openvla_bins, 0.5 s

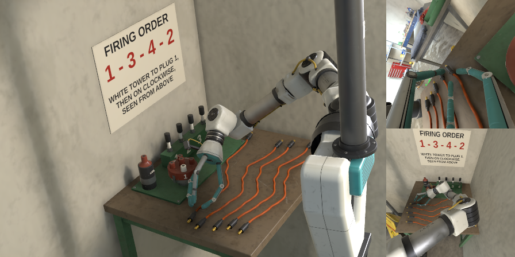R 11 229 1856, -27 89 -36, 34 44 83, 33, tips 0 -23 200, 20 12 200, -20 11 200. Base. Camera 1125, -13 -87 -48

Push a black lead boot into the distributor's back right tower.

128 129 126 128 128 128 49 128 128 128 128 128 128 128 128 128 128 128 128
